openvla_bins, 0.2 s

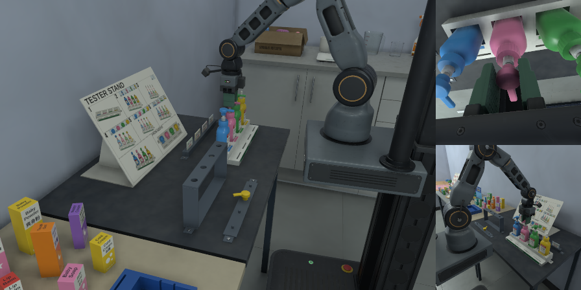R 44 -155 1300, -2 90 44, 29 -41 86, 25. Base. Camera 609, 2 -90 -44

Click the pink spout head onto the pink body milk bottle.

128 129 128 128 128 128 115 128 128 128
